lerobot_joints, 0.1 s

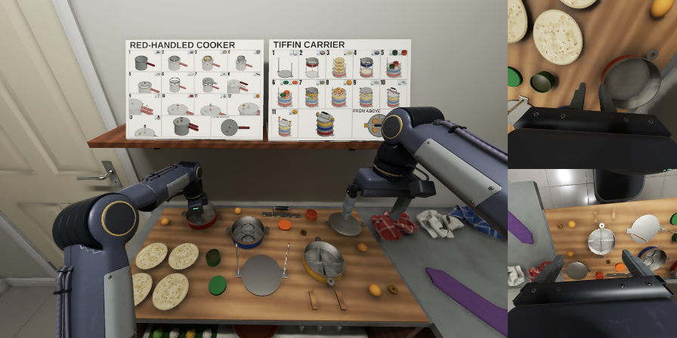R joints 8 4 18 76 -22 102 6, 391 -288 324, 0 0 -100, 0 100 0, 110. L joints -4 42 0 64 -20 76 -62, 585 219 104, -1 0 -100, 95 32 -1, 24. Torso joints 435. Base. Head 0 31. Camera 63 0 652, 86 0 -51, 0 -100 0
{"right_j1.pos": 8.2, "right_j2.pos": 4.5, "right_j3.pos": 18.5, "right_j4.pos": 76.1, "right_j5.pos": -21.6, "right_j6.pos": 102.5, "right_j7.pos": 6.1, "right_grip.pos": 100, "left_j1.pos": -4.3, "left_j2.pos": 42.4, "left_j3.pos": -0.2, "left_j4.pos": 64.4, "left_j5.pos": -20.3, "left_j6.pos": 76.1, "left_j7.pos": -61.5, "left_grip.pos": 22, "t1.pos": 434.6, "forward.pos": 0.0, "left.pos": 0.0, "turn_left.pos": 0.0, "pan.pos": 0.0, "tilt.pos": 30.8}

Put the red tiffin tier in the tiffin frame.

{"right_j1.pos": 8.2, "right_j2.pos": 4.4, "right_j3.pos": 18.5, "right_j4.pos": 76.1, "right_j5.pos": -21.6, "right_j6.pos": 102.5, "right_j7.pos": 6.1, "right_grip.pos": 100, "left_j1.pos": -2.2, "left_j2.pos": 46.1, "left_j3.pos": 1.1, "left_j4.pos": 60.2, "left_j5.pos": -21.4, "left_j6.pos": 75.9, "left_j7.pos": -69.5, "left_grip.pos": 22, "t1.pos": 434.6, "forward.pos": 0.0, "left.pos": 0.1, "turn_left.pos": 0.0, "pan.pos": -0.1, "tilt.pos": 30.9}
